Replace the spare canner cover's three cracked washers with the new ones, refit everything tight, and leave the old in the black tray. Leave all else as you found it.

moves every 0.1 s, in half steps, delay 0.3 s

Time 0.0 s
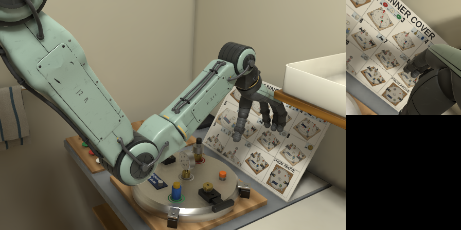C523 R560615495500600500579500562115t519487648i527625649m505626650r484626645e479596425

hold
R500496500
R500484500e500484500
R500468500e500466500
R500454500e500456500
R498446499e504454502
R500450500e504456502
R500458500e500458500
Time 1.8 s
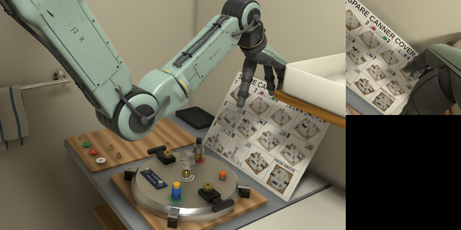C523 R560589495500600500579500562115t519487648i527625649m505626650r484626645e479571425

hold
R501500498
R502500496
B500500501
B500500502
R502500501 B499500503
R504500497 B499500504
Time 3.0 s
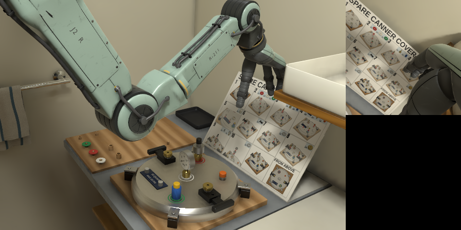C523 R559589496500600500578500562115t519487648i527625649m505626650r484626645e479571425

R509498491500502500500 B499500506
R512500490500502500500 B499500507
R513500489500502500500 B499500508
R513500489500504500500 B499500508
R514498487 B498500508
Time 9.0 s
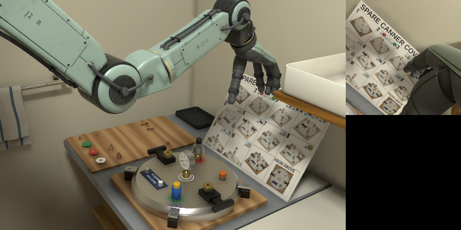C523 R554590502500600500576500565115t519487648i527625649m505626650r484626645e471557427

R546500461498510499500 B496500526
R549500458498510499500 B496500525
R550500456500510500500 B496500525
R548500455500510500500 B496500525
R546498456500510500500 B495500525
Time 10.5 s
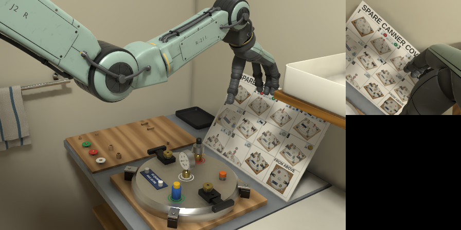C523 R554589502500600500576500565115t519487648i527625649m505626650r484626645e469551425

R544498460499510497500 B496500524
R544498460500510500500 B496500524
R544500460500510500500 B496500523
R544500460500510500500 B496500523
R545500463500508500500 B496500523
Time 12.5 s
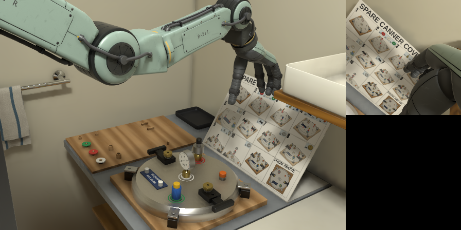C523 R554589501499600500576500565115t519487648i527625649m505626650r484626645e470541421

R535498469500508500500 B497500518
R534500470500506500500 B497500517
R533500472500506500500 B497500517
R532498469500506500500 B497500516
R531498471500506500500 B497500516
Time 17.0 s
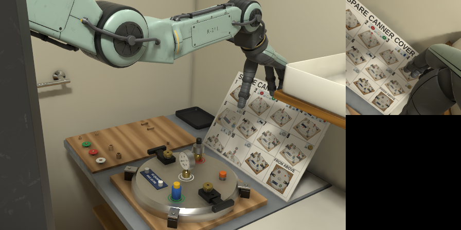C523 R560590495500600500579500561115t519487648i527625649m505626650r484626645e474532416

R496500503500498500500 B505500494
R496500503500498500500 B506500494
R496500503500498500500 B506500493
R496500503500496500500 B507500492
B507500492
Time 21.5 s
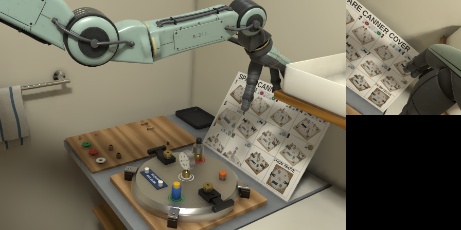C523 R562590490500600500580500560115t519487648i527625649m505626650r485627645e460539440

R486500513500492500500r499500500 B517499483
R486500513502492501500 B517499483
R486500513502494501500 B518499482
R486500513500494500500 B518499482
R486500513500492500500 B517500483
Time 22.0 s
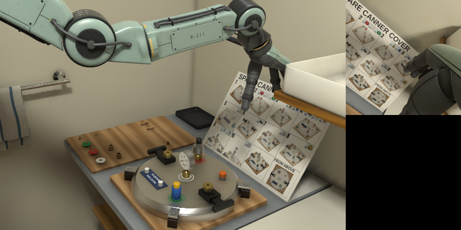C523 R562589490500600499580500560115t519487648i527625649m505626650r484626645e458540445

R486500513500492500500 B517500483
R487498511500494500500r501500500 B517499482
R486500509500494500500 B517499481
R485502510500492500500 B517500483
R485500515500492500500 B517500484
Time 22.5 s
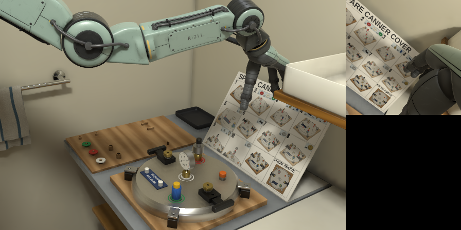C523 R561589491500600500580500560115t519487648i527625649m505626650r483627645e457542450

R486498518500492500500 B516500483
R489500512501494503500 B516499482
R489500508501494503500 B516499482
R489498508500494500500 B516499483
R485500515500492500500 B516499484
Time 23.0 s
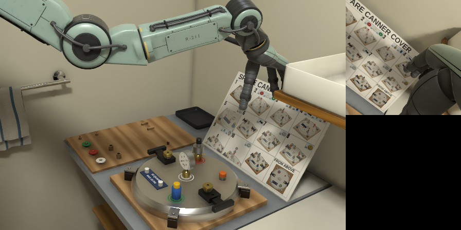C523 R561589492501600500580500560115t519487648i527625649m505626650r484627645e456545455

R484500517500492500500 B516499484
R486500518500494500500 B515500485
R488500514500494500500 B515500485
R490500511500492500500 B515500484
R490500506500494500500 B514499484
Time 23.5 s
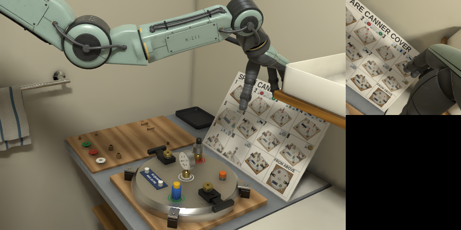C523 R561589491500600500580500560115t519487648i527625649m505626650r484627645e455546459

R488498510500494500500 B514499485
R487500511500494500500 B514499485
R488500514502494501500 B514500486
R488500514502494501500 B513500487
R489500512500494500500 B513500486
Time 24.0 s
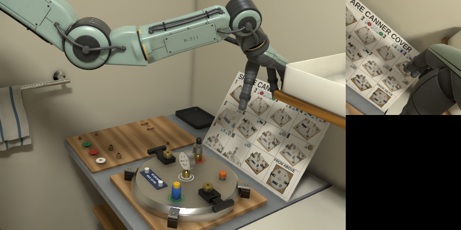C523 R561589491500600500580500560115t519487648i527625649m505626650r484627645e455548463

R491500509500494500500 B513499486
R492498507500494500500 B512499486
R490500511500494500500 B511500488
R488500514 B511500488
R489500512500496500500 B512500488
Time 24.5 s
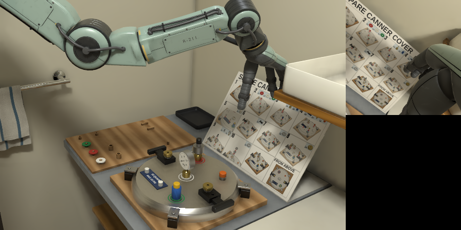C523 R560590492500600500580500560115t519487648i527625649m505626650r484627645e455549467

R491500509500494500500 B511500488
R491500509499494502500 B510500489
R492500507499496502500 B510500489
R494500506500496500500 B510500489
R493500510500496500500 B509500490
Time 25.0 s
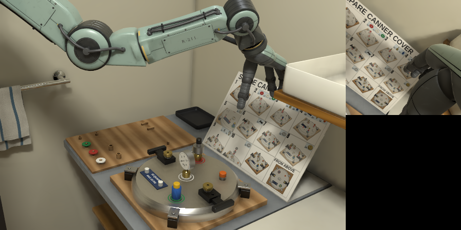C523 R560589493501600500579500561115t519487648i527625649m505626650r484627645e455551471

R492498511500496500500 B508500490
R493498510500496500500 B508500491
R494500508500496500500 B508500491
R494500508500496500500 B508500492
R494500508 B507500492
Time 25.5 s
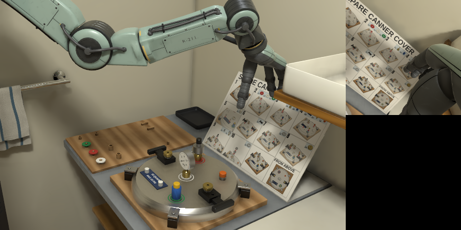C523 R560590494500600500579500561115t519487648i527625649m505626650r484627645e455551474

R494500508502498501500 B506500493
R494500506502496501500 B506500493
R495498504500496500500 B506500494
R494498506 B505500494
R495500509500498500500 B504500495
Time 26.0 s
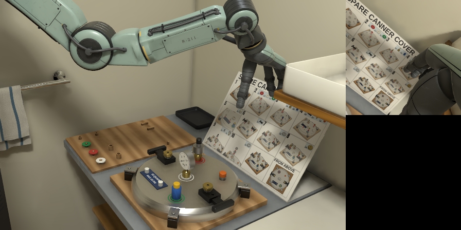C523 R559590495500600500579500561115t519487648i527625649m505626650r484627645e455552477

R494500506 B504500495
R495500504500498500500 B504500496
R496500503500498500500 B503500497
R497500505500498500500 B502500497
B502500497
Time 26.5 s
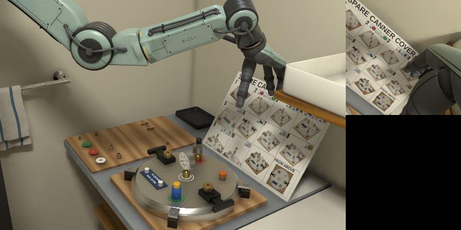C523 R559589495500600500579500561115t519487648i527625649m505626650r484627645e455553478

R498500504
R498500504500498500500 B501500499
R497500505
hold
R498500504
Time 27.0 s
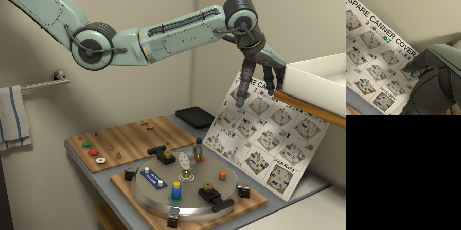C523 R559589496500600500579500562115t519487648i527625649m505626650r484627645e455553479

hold
hold
hold
Rm500499500
Ri498500500m500482500r499490501
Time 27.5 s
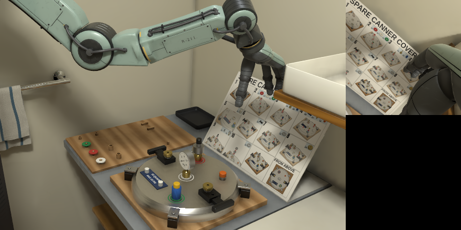C523 R559590497500600500578500562115t519487648i527625649m505626650r484627645e455553480

Ri495500500m500452485r500456495
Ri493500499m502437458r502427464
Rm503452445r503440441
Rm503479459r503473449
Rm501495482r501495475
Rm500499495r500499492
Rr500500494
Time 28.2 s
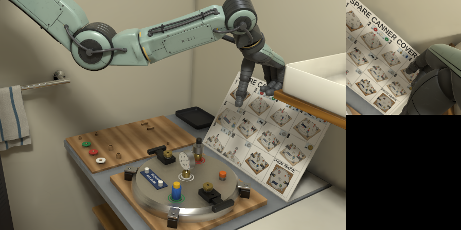C523 R559589497500600500578500562085t519487648i520625648m507558608r486552609e455553480

Rr500501496
hold
hold
hold
R489500503500506500500t500501501i500492502
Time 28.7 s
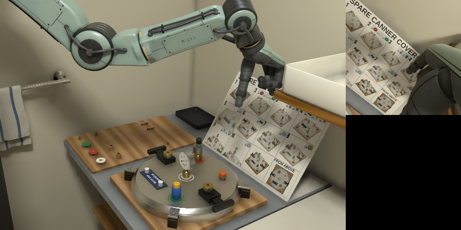C523 R559590497500600500578500562083t520487647i520625648m508553590r487548580e455553480

R477500506500514500500t500505501i500489502
R458500512500526500500t500508501i500487501
R442500515500536500500t500510501i500489500
R429500519500544500500t500510501i500490500
R421502521500550500500i500490500
R415508523499556502500t500504498i500490500
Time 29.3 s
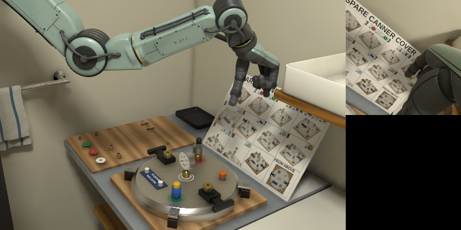C523 R554589498500600500585500553073t520491648i520613650m508553590r487548580e449559481

R411516523499558502500t500503498i500490500
R407530526499560502500t500506499i500490500
R405540525499560502500t500509500i500489500
R405548525499560502500t500510500i500489500
R408552524499560502500t500511500i501489500
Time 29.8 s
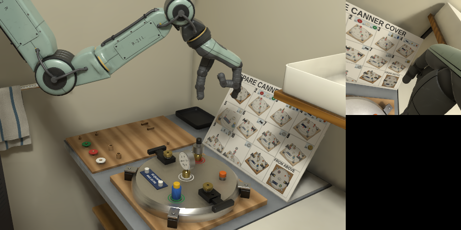C523 R532591503501600500600499507052t520503649i520596650m508553590r487548580e426574489

R416550521499554502500t500511500i500495500
R429540519501546503500t500511500i500496500
R448528513501534503500t500511500
R466516509498522504500t500511500
R483508507498512504500t500506499i501491498m500500499r500500499
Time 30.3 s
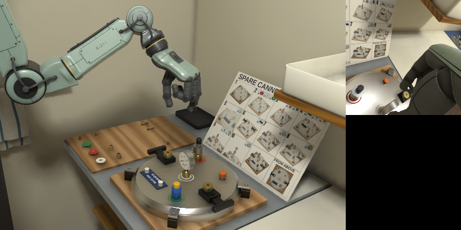C523 R507603510501600500588499453029t520518649i521581650m508553590r487548580e404582493

Rt500499500i500499500r500500499
Rt500501500i500502500r500499500
Rt500504500i500499500r500500501
Rt500500501i500502500m500500501
Rt500502500
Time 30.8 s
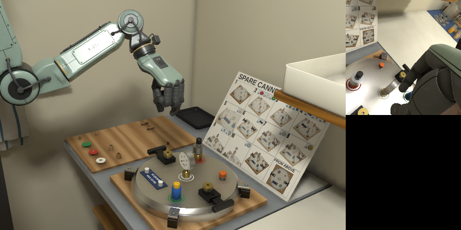C523 R499607512501600500578500437013t520531648i521575649m508553589r487548579e400583494

Re504510502
Re507520504
R500500500e507520504
Ri499500500e504510502
hold
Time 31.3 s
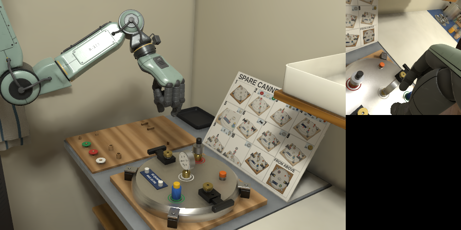C523 R499607512500600500578500437014t520532649i521578650m508553590r487548580e401584494

hold
R500502500
R505508503500504500500
R513514505500508500500
R527524510500512500500
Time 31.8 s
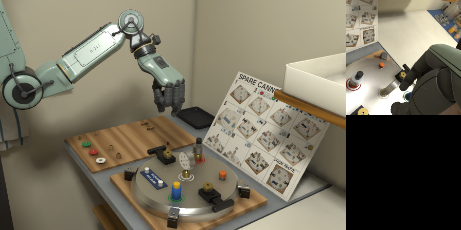C523 R499607512500600500578500437013t520533649i520579650m508553590r487548580e402586494

R538536513500518500500
R548546516500524500500
R556552518500526500500
R558554519501528498500
R555550520501528498500
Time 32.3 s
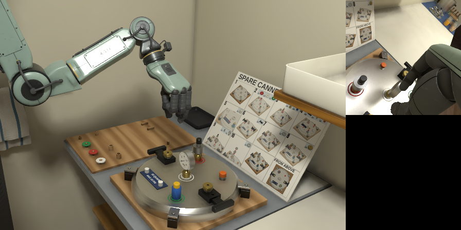C523 R506614514500600500570500428013t520533649i520578650m508553590r487548580e407585497

R550542517500524500500
R544534514501520498500
R531522510501514498500
R517512507500510500500
R508502502
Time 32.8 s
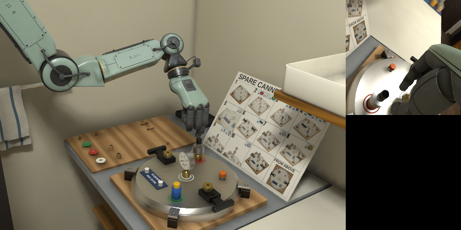C523 R520628519499600500550500413013t520533649i520578650m508553590r487548580e423577505

R502500501
R500498500501500498500
hold
R500500500
R499508502
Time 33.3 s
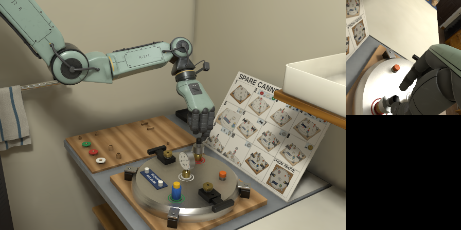C523 R524630521499600500544500410013t520533649i520578650m508553590r487548580e430573508

R497514501
R497522501
R498528499
R500524500
R500516500
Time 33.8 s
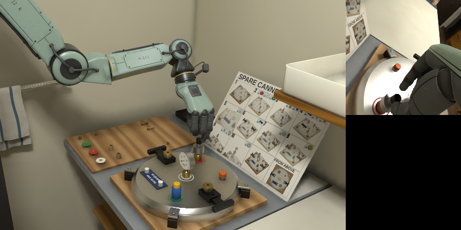C523 R524632521500600500544500410013t520533649i520578650m508553590r487548580e429574508

hold
hold
hold
R500500500t499503500i500498500
Rt500505500i501496500
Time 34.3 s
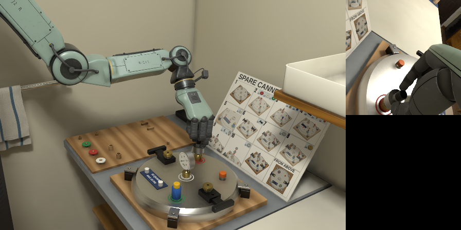C523 R524637521500600500544500410013t520533649i520578650m508553590r487548580e429574508

R500500500500502500500
Rt500504500i500496500
Rt500504500i500496500
R500500500500502500500t500504500i500496500
Rt500502499i500498499
R500500500t500508497i501493497m500500497r500500497
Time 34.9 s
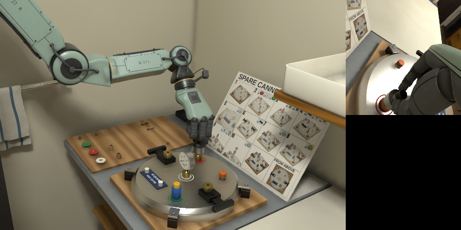C523 R524637521500600500543500410007t520538649i521575650m508553590r487548580e429573508

R500498500t501514495i502487495m500499496r500500496
R500492500t502516495i503485495
R500482500m500500496r500500496
R498474499m500500496
R498464499m500500496r500500497
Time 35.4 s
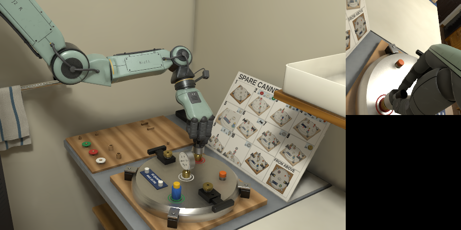C523 R524637521500600500543500410003t519540648i521572649m508553588r487548578e430573509

R500456500i501486496m500500496r500501497
R503458495500502500500
R507468483500504500500m500500496r500501497
R513480466500510500500
R518490449500516500500t503515496m500501497r500501497
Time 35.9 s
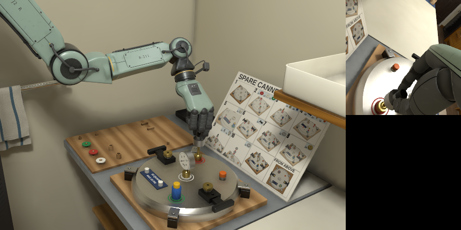C523 R524629521500600500543500410002t519541648i522572650m508552581r487549572e429574508

R526500430500522500500
R531508417499528502500
R534516410498528499500t504515495m500501499r500501499
R534528410498528499500
R530542418500526500500
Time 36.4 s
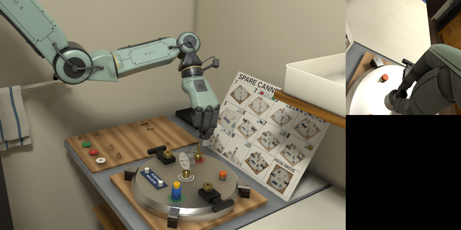C523 R528625509500600501531501405003t519541648i521572650m508553577r487550568e434572505

R527548433500522500500
R517552450498516499500
R511550470498510499500
R505542487
R502530496
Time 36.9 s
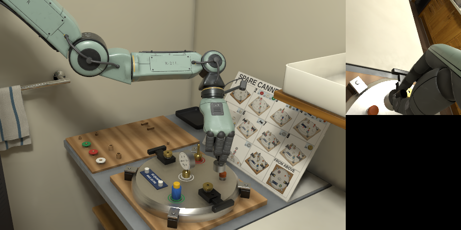C523 R537634487499600501506501400003t520541648i521572650m508554576r487551567e448563499

R500518500
R499508502
hold
hold
hold
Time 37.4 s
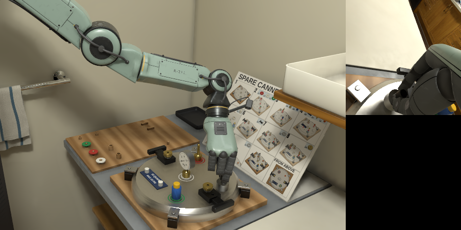C523 R539645482500600500502500400003t520541648i521572650m508554576r487551567e455556498

R500502500500498500500t501507498i501493498
Rt499500500i500499500
Rt500499500i500501500
Ri500501500
R498498499500498500500t501500500i500501500
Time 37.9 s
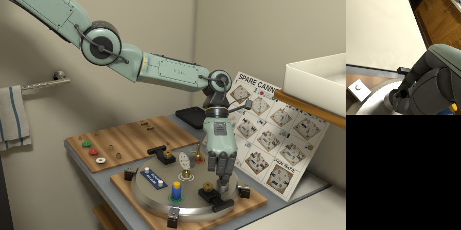C523 R539645482500600500502500400003t520541648i521572650m508554576r487551567e455556499

R496494498i500501500
R493486496t500496500i499505500m500500501r500500501
R485476494t500491500i499508500m500501504r500498506
R475470491t500491500i499508500m500498508r500497508
R470466489500502500500t500495500m500498509r500498508
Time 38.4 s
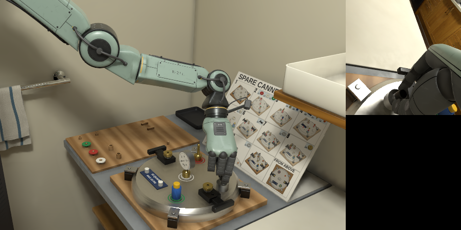C523 R538645482500600500504500400007t520538649i521574650m508554576r487551567e453558498

R468470488t500499500r500499506
R472478490r500500504
R479488493m500500503
R487496495500502500500
Rm500500503
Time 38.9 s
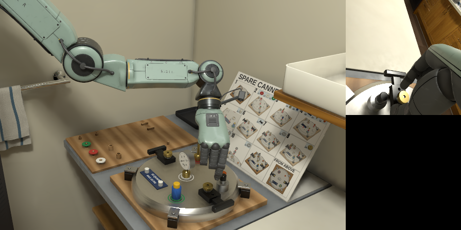C523 R532637480500600500503500400019t519529649i520583650m508552586r487548577e443568496

hold
hold
R500500500t500499500i500502500m499500501
Rt500490502i501512502m499502513
Rt500475502i503526502m498516539
Rt500465499i507533499m499551554
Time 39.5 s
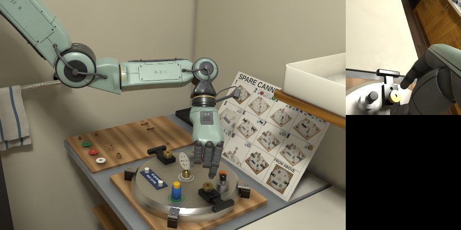C523 R529635479500600500502500400019t520529649i520583650m508552589r487549579e439570495

Rt500469497i508526497m500566542
Ri507516497m502545517
Rm502527502
hold
hold
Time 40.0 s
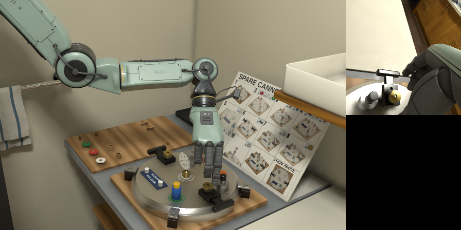C523 R529635479500600500502500400096t519494649i527619651m506599648r487549579e439570495

R495494497500502500500t500505501i500498501m500499500
R487486495500506500500t500508501i500495501m500494500
R475474491500512500500t500510501i500492501m500491500
R467464489500518500500t500510500i500491500m500490500
R459460487500522500500t500511500i500491500m500490500
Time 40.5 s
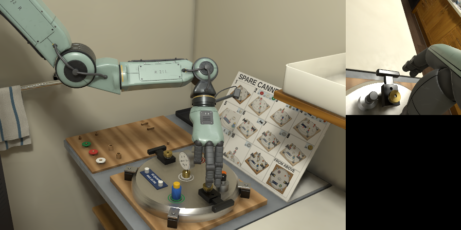C523 R528635479500600500502500400115t519489648i530625649m508625650r487549579e439570495

R454462485501526503500t500511500i500491500m500489500
R450482483501528503500t500510500i500490500m500489500
R450506483499526502500t500510500i500490500m500489500
R452530484499524502500t500510500i500490500m500490500
R458546485500524500500t500509500i500490500m500490500
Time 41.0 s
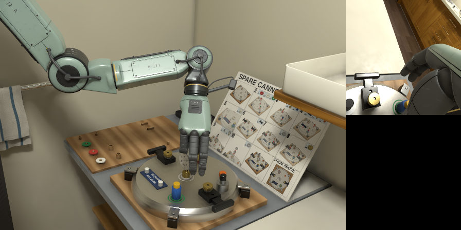C523 R519626475501600500484500401085t520506649i530610650m508609650r487549579e434573493

R465546488500520500500t500509500i500489500m500490500
R475538491499514502500t500509500i500489500m500489500
R487524495t500509500i500489500m500495500
R496514500502502501500t500502500i500495500m500495500
Rt500503500i500496500m500496500
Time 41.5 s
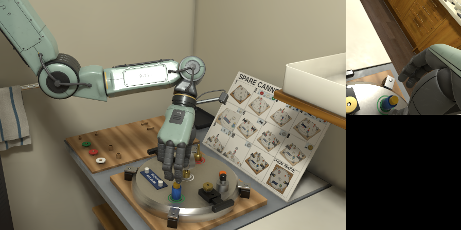C523 R507633471501600500462500407053t520521649i530593650m508592650r487549579e429577491

R500502500500500500500t500502499i500498499m500498499
Rt500508498i500495499m500496499r500500498
Rt500499500i501500500m501500500r500500501
Rt500504500i500498500m500498500r500500499
R500504500t500498501i500502501m500501501r500500501
